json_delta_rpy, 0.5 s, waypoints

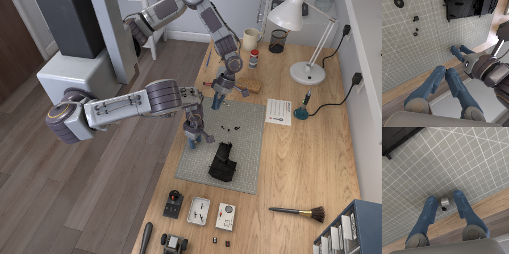R 315 30 19, 0 0 -100, -34 -94 0, 26. L 373 138 127, -25 -45 -86, -38 -77 52, 1. Base. Camera 493 -599 879, -19 62 -76, 97 25 -4

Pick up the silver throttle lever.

{"right": {"position": {"x": 0.1, "y": -0.1, "z": -0.1}, "rotation": {"roll": 0.0, "pitch": -0.1, "yaw": 0.0}, "grip": 0.00}, "left": {"grip": 0.00}}
